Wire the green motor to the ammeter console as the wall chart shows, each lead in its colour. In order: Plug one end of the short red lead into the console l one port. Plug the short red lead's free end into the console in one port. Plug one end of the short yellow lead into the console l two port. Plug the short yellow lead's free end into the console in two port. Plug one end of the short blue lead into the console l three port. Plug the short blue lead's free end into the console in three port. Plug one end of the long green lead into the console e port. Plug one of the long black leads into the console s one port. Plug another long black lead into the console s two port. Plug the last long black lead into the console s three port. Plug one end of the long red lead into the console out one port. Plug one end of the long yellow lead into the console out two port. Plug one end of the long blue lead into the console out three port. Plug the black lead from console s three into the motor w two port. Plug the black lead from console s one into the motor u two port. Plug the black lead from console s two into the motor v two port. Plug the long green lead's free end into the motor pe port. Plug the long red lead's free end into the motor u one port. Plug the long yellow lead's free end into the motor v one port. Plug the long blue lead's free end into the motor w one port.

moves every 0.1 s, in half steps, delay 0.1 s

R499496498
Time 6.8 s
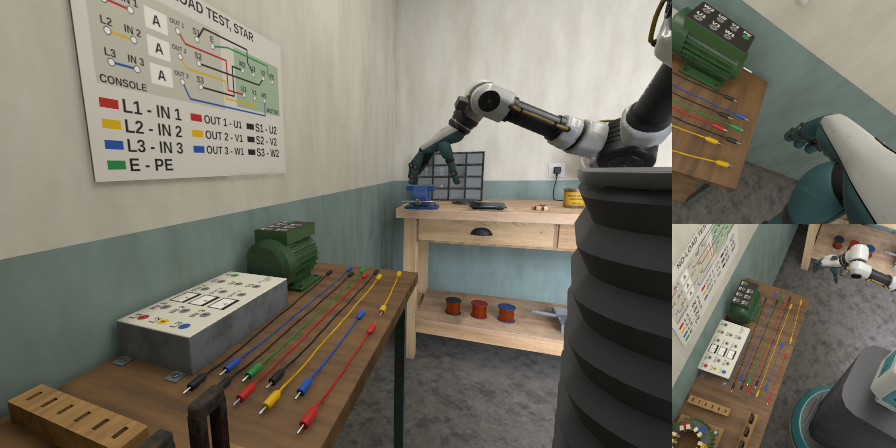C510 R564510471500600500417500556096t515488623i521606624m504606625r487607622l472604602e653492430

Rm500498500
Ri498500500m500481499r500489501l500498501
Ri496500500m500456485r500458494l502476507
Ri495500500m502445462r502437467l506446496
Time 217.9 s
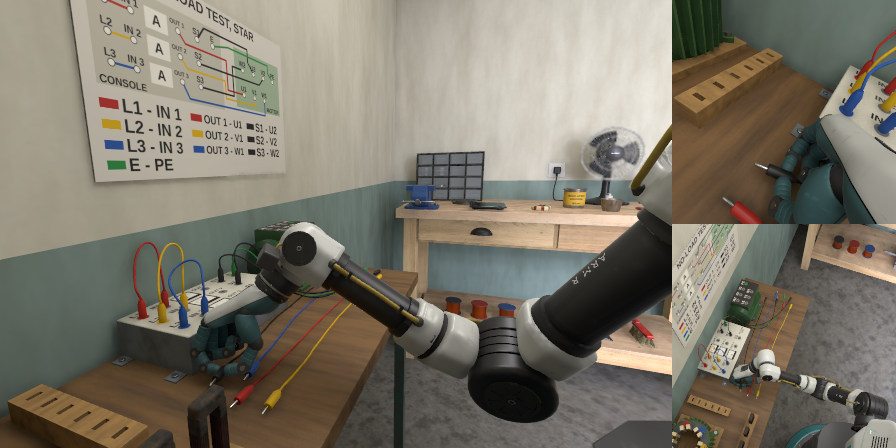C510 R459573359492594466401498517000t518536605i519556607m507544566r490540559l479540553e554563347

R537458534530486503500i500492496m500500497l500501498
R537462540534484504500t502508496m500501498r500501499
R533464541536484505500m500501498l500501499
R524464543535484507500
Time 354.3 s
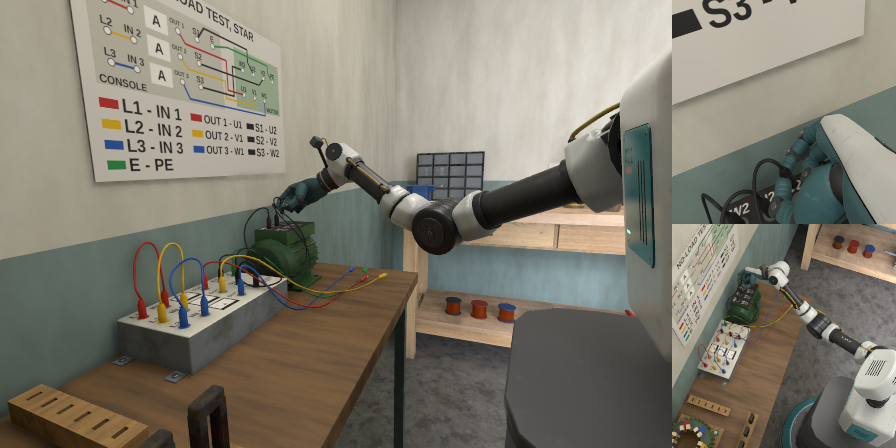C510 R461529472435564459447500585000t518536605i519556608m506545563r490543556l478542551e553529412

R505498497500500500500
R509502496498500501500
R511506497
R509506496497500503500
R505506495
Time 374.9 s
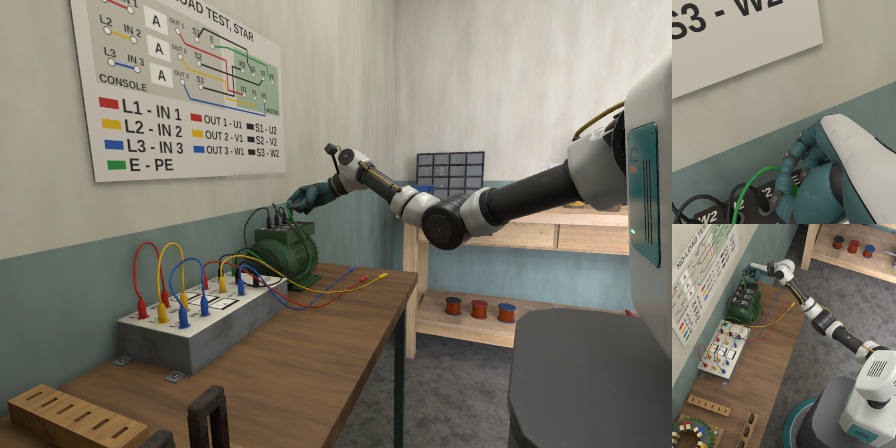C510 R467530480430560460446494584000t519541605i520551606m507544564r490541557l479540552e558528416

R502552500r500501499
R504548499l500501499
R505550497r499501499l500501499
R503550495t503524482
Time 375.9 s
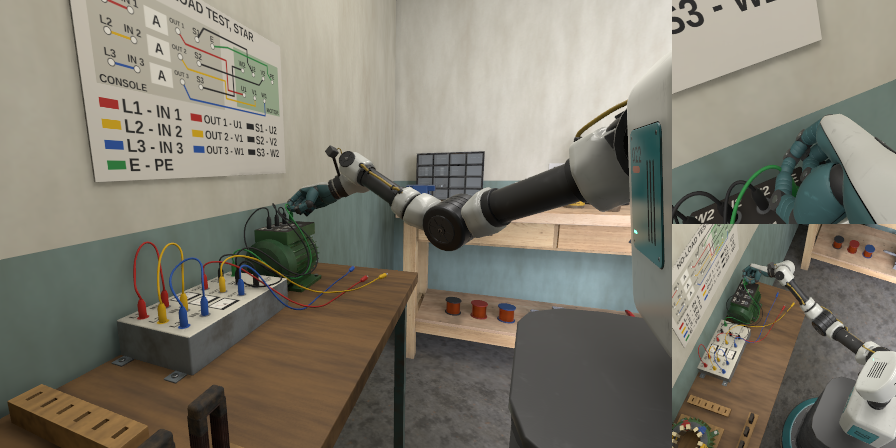C510 R467531481430560460446493584000t519541604i520551606m507545563r489543556l478542551e559528417

R508502502t498490503i498512502m499500506r500499506l501498507
R515496508t499488503i498513503m500500504l501498506
R522490512t499488503i498512503m500500502r500500502l501499504
R527472509502500500500t500497500i500503501m500500502r500500502l500500502
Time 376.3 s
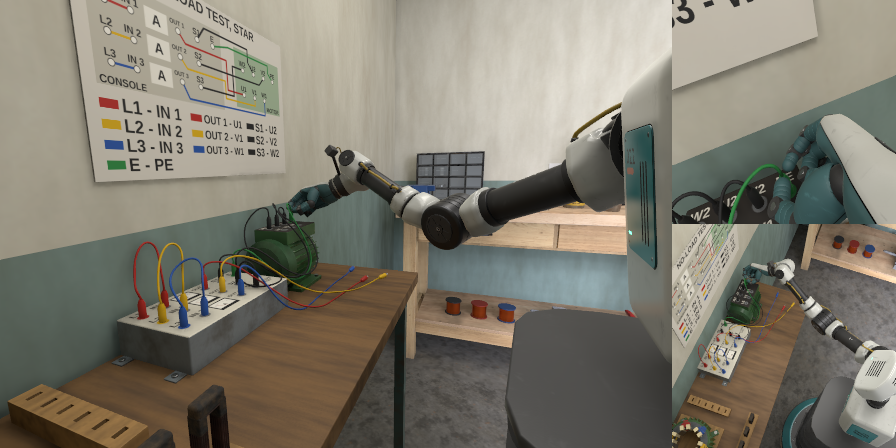C510 R468532482432561459446496584004t518533606i518561607m506544570r490541563l478539558e559528417

R528468503503500497500i500499500m500500504l500500501
R530474497508498492500i500497500m500500503r500500502
R531482493514494485500t500501500r500499501
R534496488519492480500
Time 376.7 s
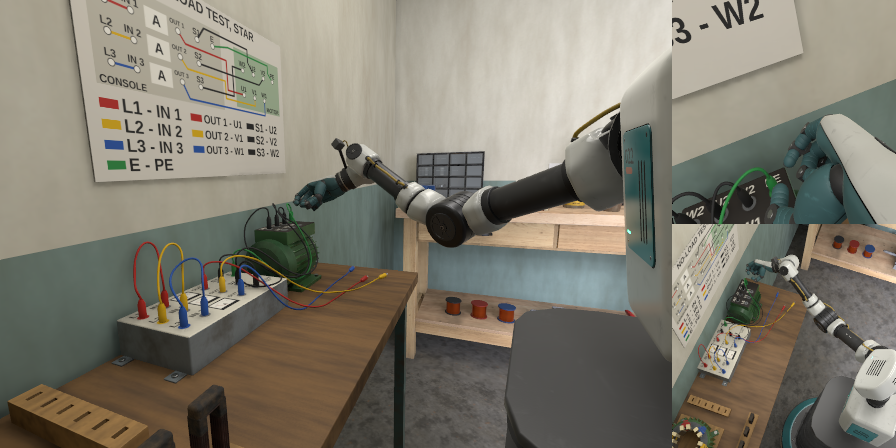C510 R473527484433563461446495584009t518530607i518564608m506543574r490541565l478539559e562527419

R537504482524492477500
R538512479527490474500
R538514479528490472500
R538516479525490473500
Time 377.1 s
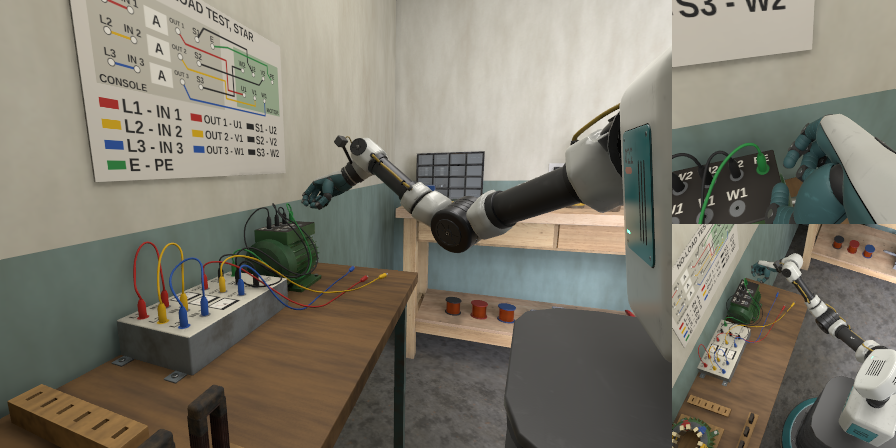C510 R481529481446578469440491580008t518530607i518563608m506543574r490540566l478539559e565530419

R538520479525490473500
R538522481525490473500
R536524480525490473500
R536526480525490473500
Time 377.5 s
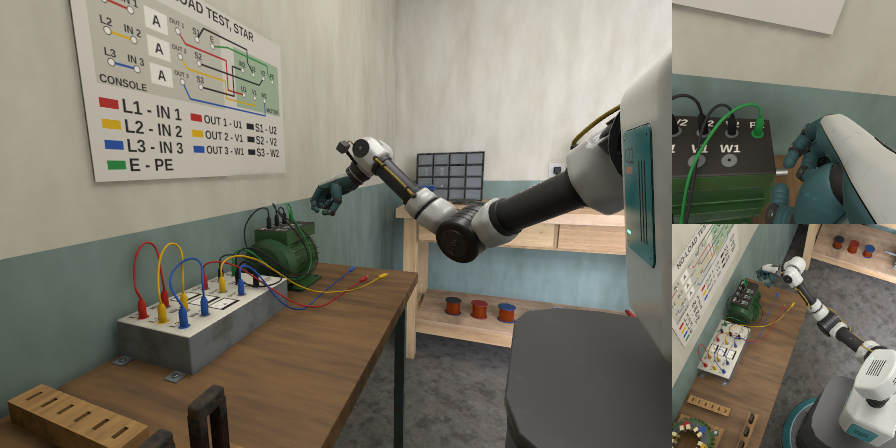C510 R490534478465592481433489573008t518530607i518563608m506543574r490540566l478539559e567535417

R536530478525490473500
R538532479525492473500
R538534479527492474500
R536536480527490474500
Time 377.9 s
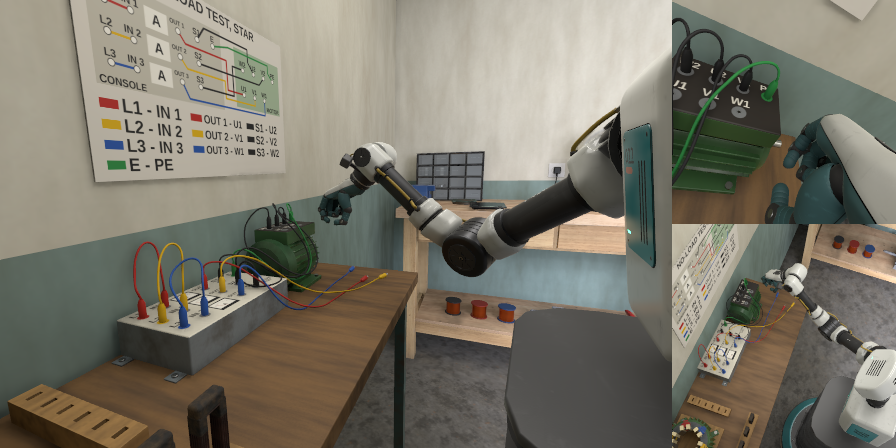C510 R499542475486599499426490566008t518530607i518563608m506543574r490540566l478539559e570544413

R536538478525490473500
R536542478525490473500
R536544480525490473500
R536548480526490471500
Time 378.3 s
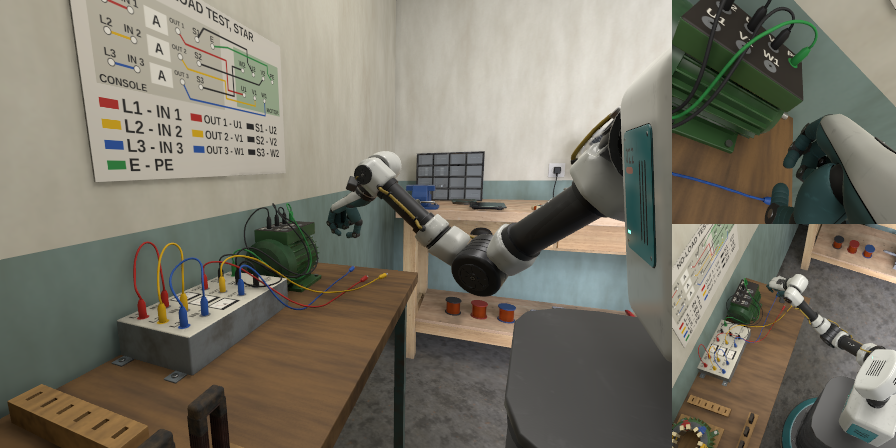C510 R506549472501599515420492560008t518530607i518563608m506543574r490540566l478539559e573550408

R538548481525492473500
R536548480525492475500
R533546482524492477500
R525534483517494482500
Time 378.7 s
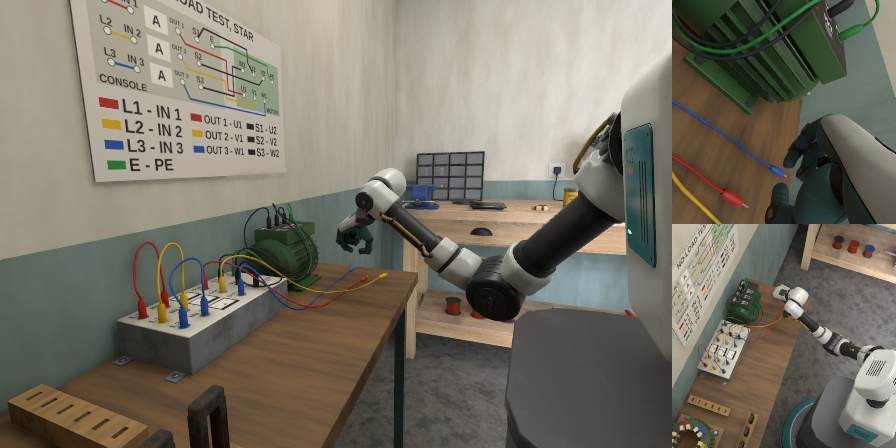C510 R514559469518593533416497554008t518530607i518563608m506543574r490540566l478539559e577559400

R515522489511496488500
R508508494506498493500
hold
hold
